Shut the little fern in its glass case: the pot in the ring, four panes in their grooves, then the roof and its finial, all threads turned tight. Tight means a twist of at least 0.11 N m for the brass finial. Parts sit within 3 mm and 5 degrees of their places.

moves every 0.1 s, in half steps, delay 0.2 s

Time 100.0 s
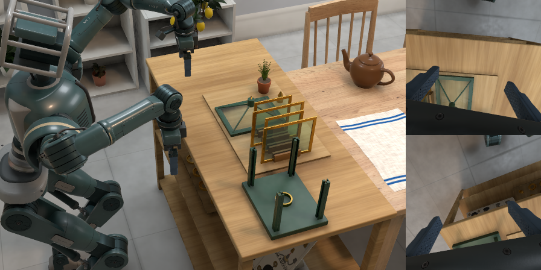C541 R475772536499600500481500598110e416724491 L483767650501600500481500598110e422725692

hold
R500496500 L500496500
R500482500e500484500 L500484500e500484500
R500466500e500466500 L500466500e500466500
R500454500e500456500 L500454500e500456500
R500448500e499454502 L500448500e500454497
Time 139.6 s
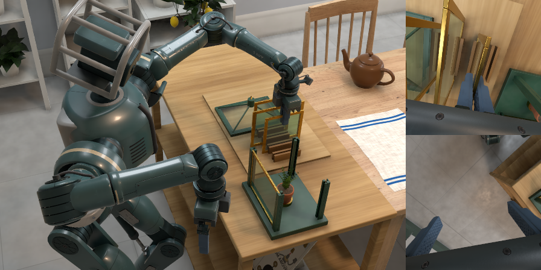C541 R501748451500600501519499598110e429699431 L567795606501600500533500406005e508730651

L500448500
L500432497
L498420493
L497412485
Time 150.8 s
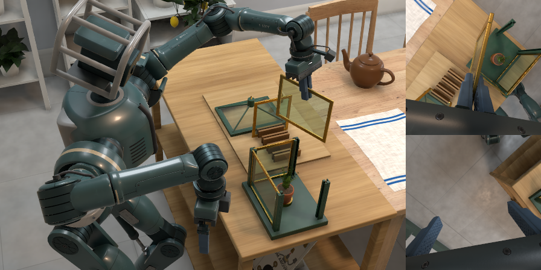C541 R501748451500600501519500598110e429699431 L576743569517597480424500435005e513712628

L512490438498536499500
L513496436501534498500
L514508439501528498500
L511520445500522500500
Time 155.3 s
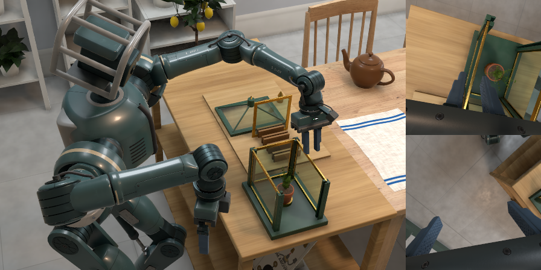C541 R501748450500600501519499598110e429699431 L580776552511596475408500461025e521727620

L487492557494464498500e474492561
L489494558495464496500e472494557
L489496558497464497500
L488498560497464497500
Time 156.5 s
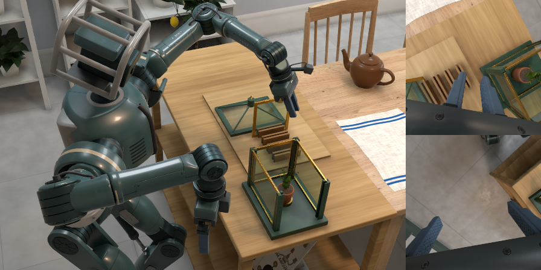C541 R501748451500600501519499598110e429700431 L571772593539591487469500405025e500725658

L486504561499464494500e469506529
L486506561499464494500
L486506561499464494500
L486508561502464494500
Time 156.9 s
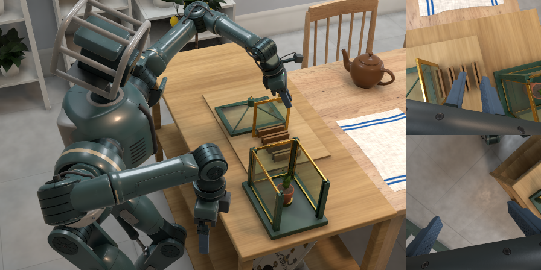C541 R501748451500600501519499598110e429699431 L569773607545589498497499400025e493727664

L486510561502464494500
L485516563501470496500
L486522561501476496500
L490526544501486498500
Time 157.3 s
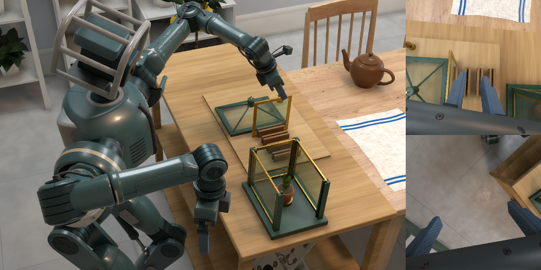C541 R501748451500600501519499598110e429699431 L566774619548587510521499402025e488730668

L494524523
L498514509500498500500
hold
hold
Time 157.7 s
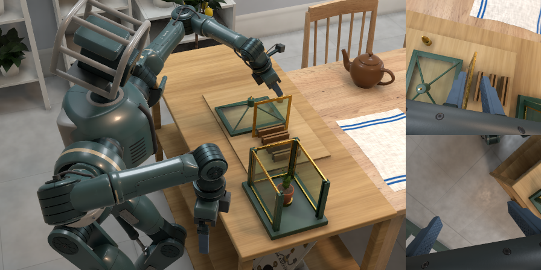C541 R501748451500600501519499598110e429699431 L564780629548587515532499405025e483735672

hold
L498516499
L498534499
L500548500e504506498
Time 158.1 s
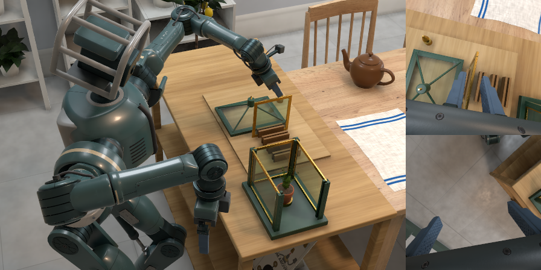C541 R501748451500600501519499598110e429699431 L564780629548586516533499405025e483735672

L500552500e503508500
L501544498e506516499
L500534500e502512501
L499518502e500504500
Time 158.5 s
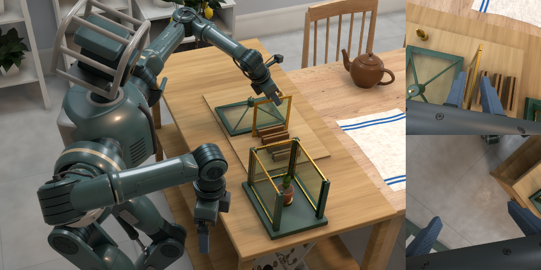C541 R501748451500600501519499598110e429699431 L564792628548587516533499405025e484738672

L500504500e501502498
hold
L500500500502500501475
hold
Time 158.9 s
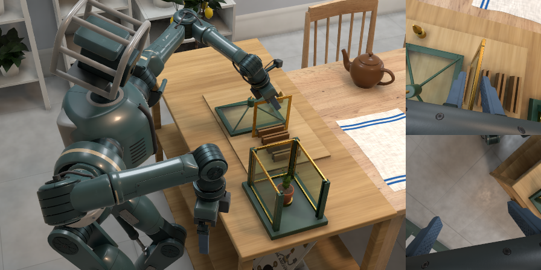C541 R501748450500600501519499598110e429700431 L564794629548587516533499405025e484738672

hold
hold
hold
hold
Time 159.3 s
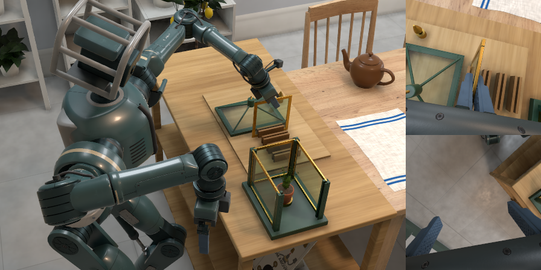C541 R501748451500600501519499598110e429700431 L564794629547587516533500405005e484738672

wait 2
L500484500
L500464500
L500442500
L501426498
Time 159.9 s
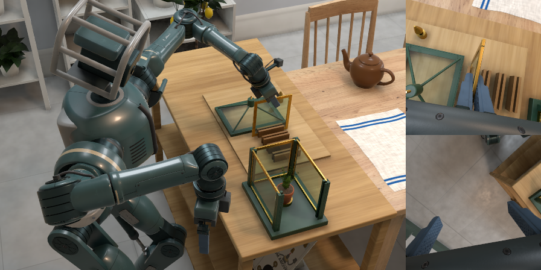C541 R501748451500600501519500598110e429700431 L564792629547587516533500405005e484738672

L502412491
L502404478
L505406463
L506412445e532446467
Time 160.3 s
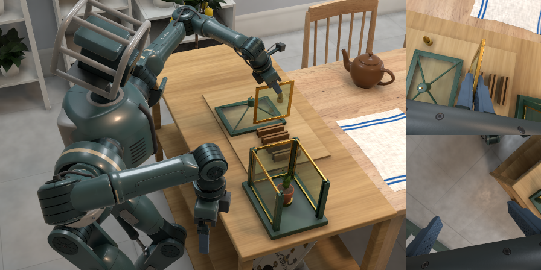C541 R501748451500600501519500598110e429700431 L564772627547587516533500405005e485733671

L507424431e538440456
L509434419e542444449
L509446409e544448440
L509456404e544452433
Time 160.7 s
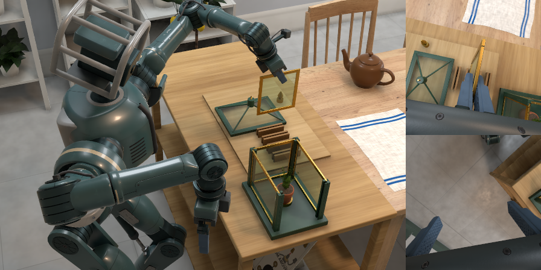C541 R501748451500600501519500598110e429699431 L565757614547587516533500405005e491724665

L509464399e542456429
L509472399e539462423
L511478398e537468419
L510482395e535472415
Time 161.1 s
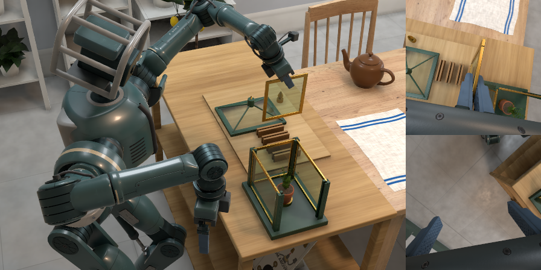C541 R501748451500600501519500598110e429699431 L567748593547587516533500405005e501713650

L510484395e531476412
L509488397e525482409
L509490397
L510490395
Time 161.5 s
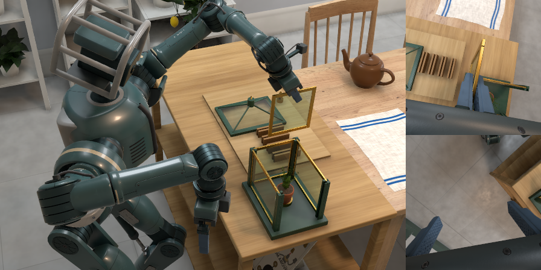C541 R501748451500600501519500598110e429699431 L569744567547587516533500406005e510706625

L510492395
L510492395
L509496397
L508500398
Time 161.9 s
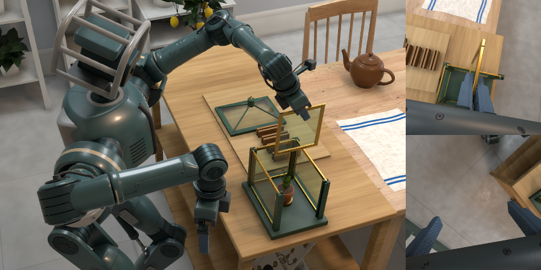C541 R501748451500600500519500598110e429699431 L572742544547587516533500406005e514706602

L508506408
L508510424
L506516451
L503518474
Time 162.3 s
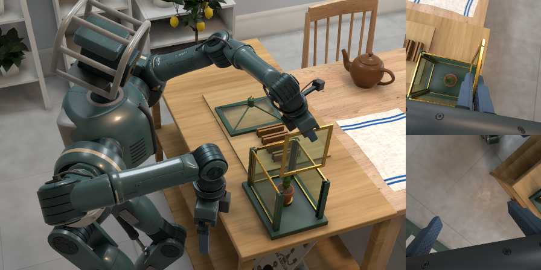C541 R501748450500600501519500598110e429699431 L573744524546587516533500405005e511710579

L502510491498500499500
L501502498
hold
hold
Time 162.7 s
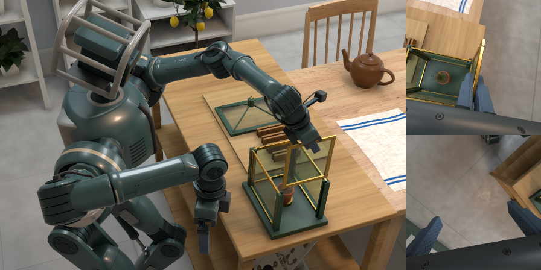C541 R501748451500600501519500598110e429699431 L574747520547587516533499405005e511712576

L499510502
L499520502
L502522501
L500520500
L498518499
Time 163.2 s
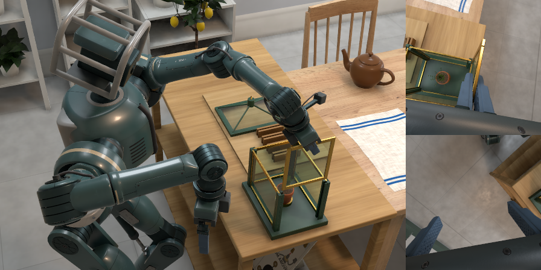C541 R501748451500600501519499598110e429699431 L574749520547587516533499405005e512713577

L500520500
L499532502
L499548502
L500566500
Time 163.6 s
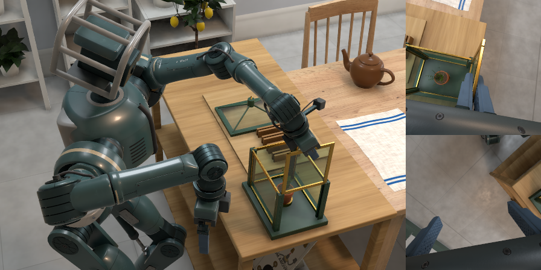C541 R501748450500600501519499598110e429699431 L574754520547587516533499405005e514715578

L500578500
L500582500
L500582500
L498578499
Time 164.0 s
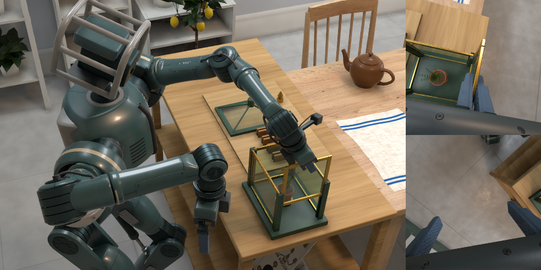C541 R501748450500600501519499598110e429699431 L574770520547587516533499405005e517721580

L498572499
L499554502
L499536502
L500520500
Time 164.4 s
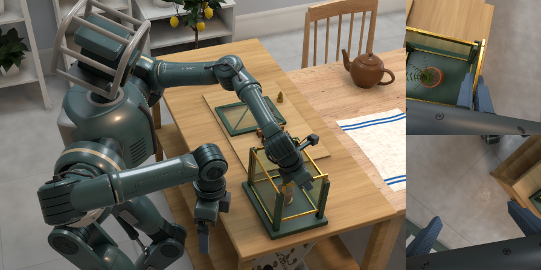C541 R501748450500600501519499598110e429699431 L574787520547587516533499405005e519729580

L498516499e498502499
Le497496497
L500500500500500500520
hold
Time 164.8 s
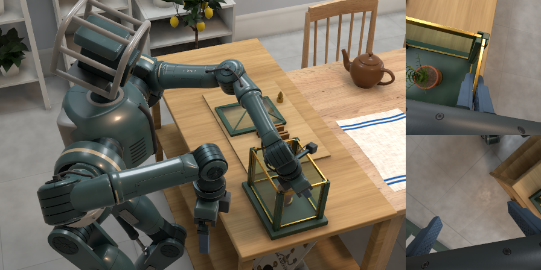C541 R501748451500600501519499598110e429699431 L574792520547587516533499405005e520730580

hold
hold
hold
hold
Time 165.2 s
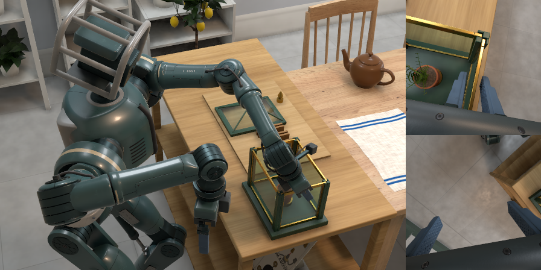C541 R501748451500600501519499598110e429699431 L574792520547587516533499405025e519730580

L500486500
L500468500
L500446500
L499434504
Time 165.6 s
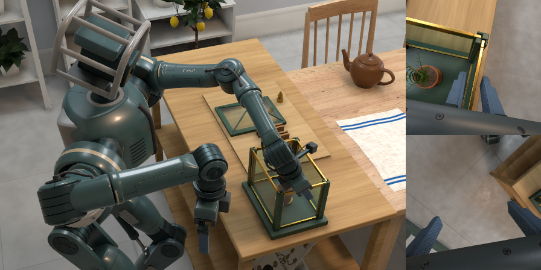C541 R501748451500600501519499598110e429699431 L574789520547587516533499405025e519729580

L495432525500498500500
L491438546499494502519
L485456573498484506500
L480476592498478509500
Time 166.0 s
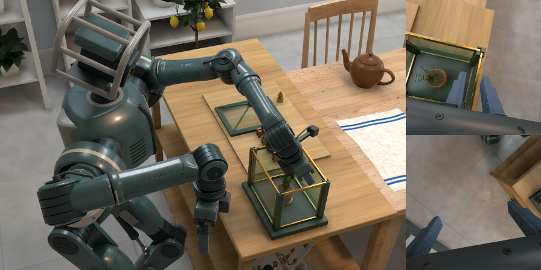C541 R501748450500600501519499598110e429699431 L573774525547587516535499406028e518720586

L476490599495472509500
L475498601494468511500
L475504601493466512500
L475510601493466512500
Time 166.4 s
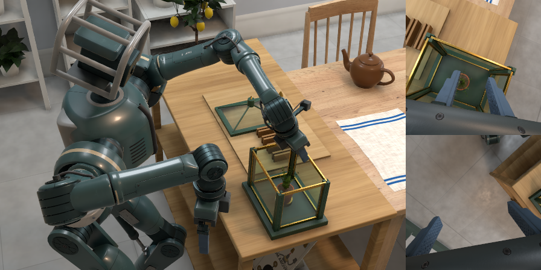C541 R501748451500600501519499598110e429700431 L568771546537590521553498415044e519716604

L475514601494466511500
L475514598494466511500e484502580
L476516596492466509500e480504582
L476518596491466508500e476512584
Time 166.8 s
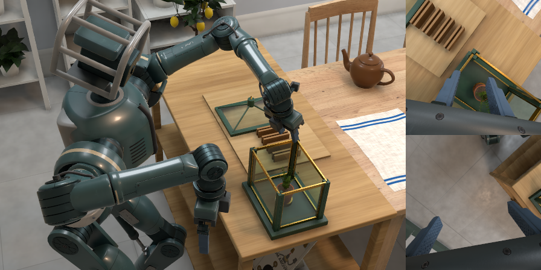C541 R501748451500600501519499598110e429700431 L563773566525594523570499429044e518716618

L476518596491466508500e470516584
L477518595491468508500
L477518595489468507500
L477520595488466506500
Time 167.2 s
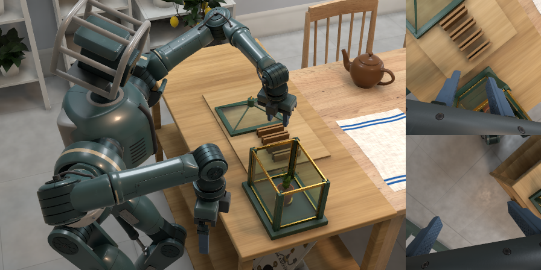C541 R501748451500600501519499598110e429700431 L558777587514597521586499449044e512718637

L478522593489466504500
L478522593489468504500
L478522593489468504500
L478522593489468504500
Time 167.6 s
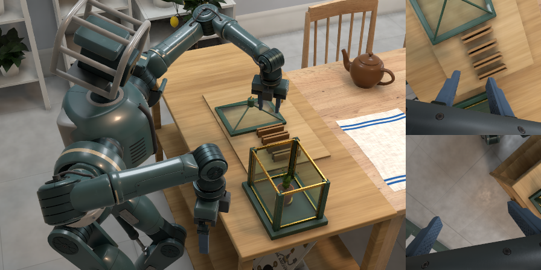C541 R501748451500600501519499598110e429699431 L553781608505599515596499473044e502725655

L480524592489468501500
L480526592489468501500
L480528592490470500500
L481530590492474501500
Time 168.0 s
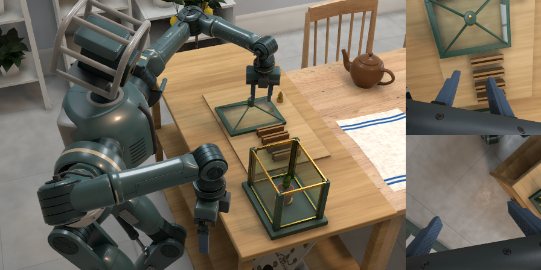C541 R501748451500600501519499598110e429699431 L548787631501600505600499500044e486736671

L483532579494482501500
L487532564497490500500
L492528542500494500500
L495522522
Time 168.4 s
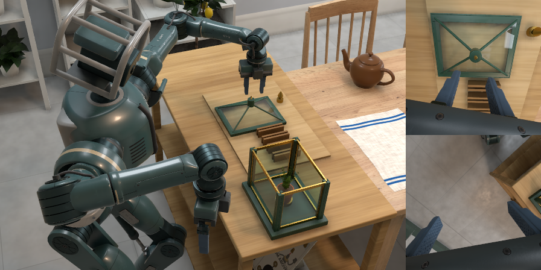C541 R501748451500600501519499598110e429699431 L544794648500600500599500515044e474743677

L498512509
hold
hold
L501500498
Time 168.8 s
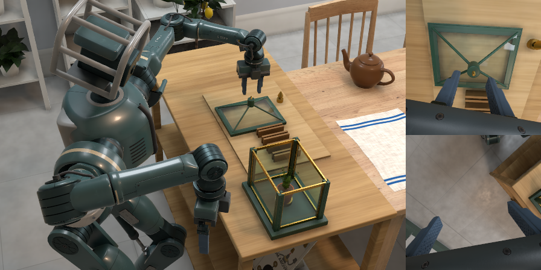C541 R501748451500600501519499598110e429699431 L543797652500600500599500516044e473745678

L501502498
L500514500
L500530500
L500542500498500499500
L500546500
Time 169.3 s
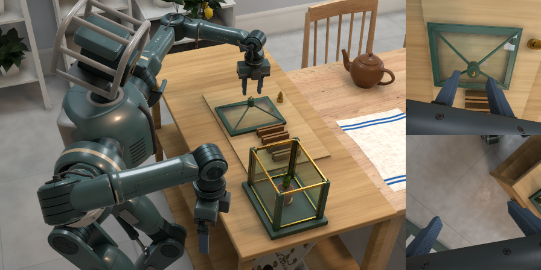C541 R501748450500600501519499598110e429699431 L544799651500600500599500516044e473745678

L500540500
L500530500
L500516500
hold
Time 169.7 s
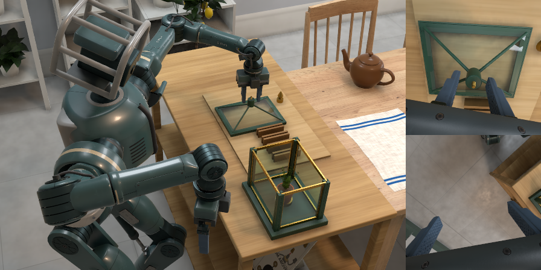C541 R501748451500600501519499598110e429699431 L544808651501600500599499516044e473746678

hold
L500498500500500500460
L500498500500500500460
L500500500500500500460
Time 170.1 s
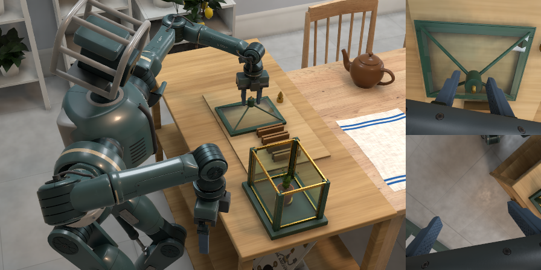C541 R501748451500600501519499598110e429699431 L544810651501600500599499516044e473746678

hold
hold
hold
hold
